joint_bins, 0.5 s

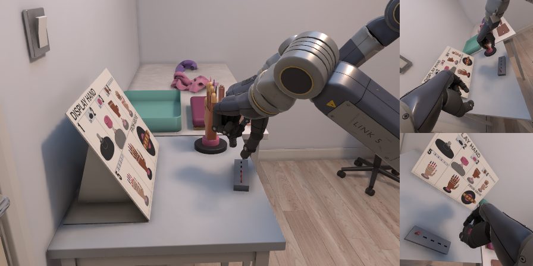R joints 6 43 -68 102 0 -99 52, 470 13 157, 13 -15 -98, 98 14 11, 7, tips 15 31 124, 16 63 125, 6 43 74, -10 40 66, -22 39 59. L joints 94 46 -65 114 83 -85 -35, 398 302 222, 15 -13 -98, -74 64 -20, 11, tips 15 -28 124, 15 -66 126, 6 -44 74, -10 -40 66, -21 -39 59. Torso joints 599. Base. Camera 273 883 494, 30 -87 -38, -94 -33 0

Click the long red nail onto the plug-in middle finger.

87 111 118 90 102 144 168 17 128 128 128 128 128 128 128 128 128 128 128 128 128 128 128 128 128 128 128 128 128 128 29 128 128 128 128 128 128 128 128 128 128 128 128 128 128 128 128 128 128 128
